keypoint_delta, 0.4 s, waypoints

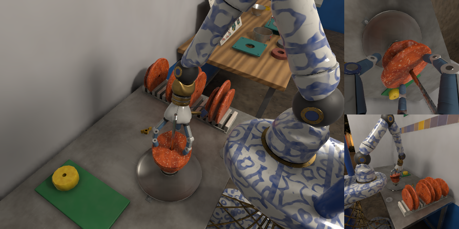R 46 613 472, -9 93 -34, -26 -36 -90, 101, tips 0 -58 147, 50 32 147, -49 31 146. Base. Camera 767, 5 71 70, 100 -7 0

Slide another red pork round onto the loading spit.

R500521499497495489504509516t500499500i497495500m501496501 B500500500
